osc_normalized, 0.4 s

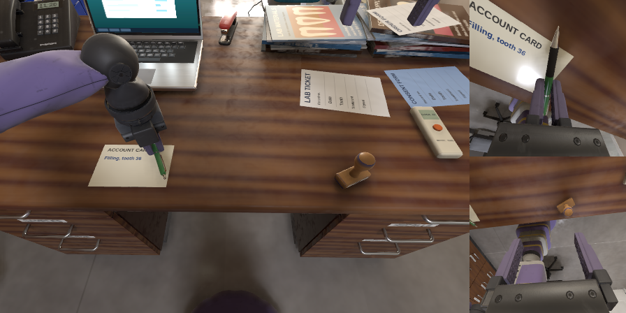R 422 -163 277, 0 0 -100, 0 -100 0, 68. L 401 156 49, 0 -1 -100, 43 -90 1, 9. Camera 141 1 400, 56 1 -83, 1 -100 0

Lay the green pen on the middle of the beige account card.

[0.000, 0.002, 0.000, 0.000, 0.000, 0.000, -1.00, -0.051, 0.289, -0.106, 0.000, 0.000, 0.000, 0.95]
